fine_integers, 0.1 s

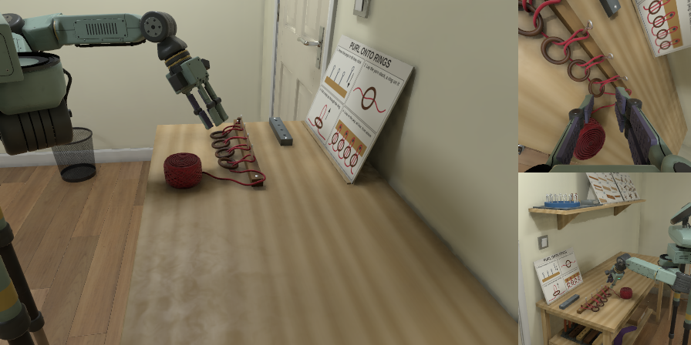R 610 33 123, 32 -44 -84, 31 -79 53, 35. Base. Camera 194 -746 462, 51 71 -49, 82 -57 4
60961,3282,12317,25468,5394,3095,3535,0,0,0

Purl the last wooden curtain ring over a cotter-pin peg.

61297,4117,13917,26464,3875,4261,7529,-2,12,1
